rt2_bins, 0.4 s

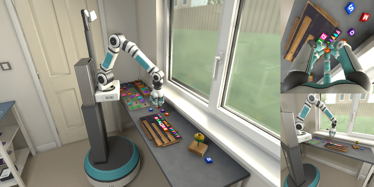R 468 -247 153, -2 11 -99, 100 -4 -3, 16, tips 0 -17 146, 15 -5 146, 9 13 146, -9 13 146, -16 -5 146. Base. Camera 253 -1343 776, 7 90 -42, 99 -10 -6

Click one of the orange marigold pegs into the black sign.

0 146 25 106 128 128 124 253 128 128 128 128 128 128 128 128 128 128 128 128 128 128 128 128 128 128
